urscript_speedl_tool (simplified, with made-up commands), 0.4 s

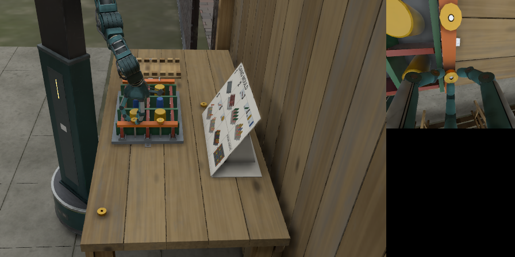R -188 947 1387, -9 98 -19, -44 -21 -87, 29, tips 0 -23 152, 20 12 152, -19 11 151. Base. Camera 1054, 3 58 82, 100 -5 0

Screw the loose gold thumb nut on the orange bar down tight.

speedl(in_tool([-0.002, 0.001, -0.001, 0.00, 0.45, -2.08]), a=5)
rq_move(194)
set_thumb([0.000, -0.006, 0.000])
set_index([0.006, 0.002, 0.001])
set_middle([-0.005, 0.004, 0.000])
set_base([0.000, 0.000, 0.000])
